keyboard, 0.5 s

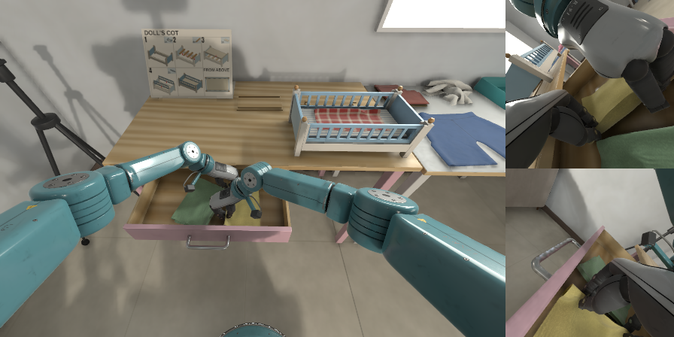R -92 600 322, 0 100 0, -100 0 5, 0, tips 15 37 126, 22 50 126, 3 53 126. L -88 599 440, 1 99 14, -99 3 -16, 0, tips 15 -37 125, 21 -50 126, 7 -50 126. Base. Head 0 49. Camera 1312, 0 75 66, 100 0 0

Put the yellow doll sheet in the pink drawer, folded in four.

R> z37 thumb -3 -49 14 index 2 41 9 middle 0 30 4 L> z36 thumb -5 55 18 index 3 -48 13 middle -1 -33 6
